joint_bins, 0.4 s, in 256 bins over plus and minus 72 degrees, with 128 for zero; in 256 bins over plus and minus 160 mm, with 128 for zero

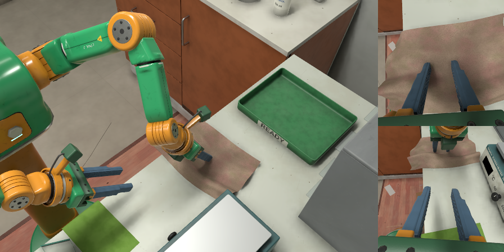R joints 125 7 -126 109 -62 3 2, 333 148 99, 13 77 -63, 99 -17 0, 36. L joints -49 144 17 100 -84 65 135, 365 361 16, 0 50 -87, 100 0 1, 36. Torso joints 785. Camera 698 3 802, -43 40 -81, 68 73 1

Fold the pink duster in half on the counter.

128 128 128 128 128 128 128 116 127 134 134 133 129 132 138 115 128
